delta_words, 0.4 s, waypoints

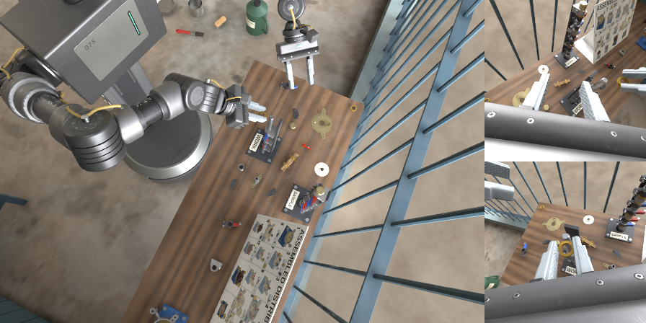R 55 919 390, 76 65 4, 6 0 -100, 23. L 172 883 475, 19 64 -74, -97 0 -25, 48. Base. Camera 2016, 0 97 25, 100 0 0

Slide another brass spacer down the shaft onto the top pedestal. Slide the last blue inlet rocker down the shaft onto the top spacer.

R right 30 down 14 away 1 tipaway 0 close 6 L right 1 down 1 tipaway 0
